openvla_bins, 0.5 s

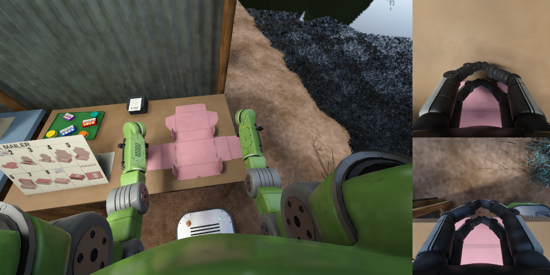R 247 28 893, 26 47 84, 15 84 -51, 0, tips 18 -5 146, 18 4 146, -18 5 146, -18 -5 146. L -378 107 844, -25 54 80, -15 -84 52, 0, tips 18 5 146, 18 -4 146, -18 -5 146, -18 5 146. Base. Camera 820, 0 -52 -85

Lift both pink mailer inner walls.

130 135 144 126 118 134 0 128 128 128 128 128 128 128 128 128 128 128 128 128 134 146 132 137 125 0 128 128 128 128 128 128 128 128 128 128 128 128 128 128 128
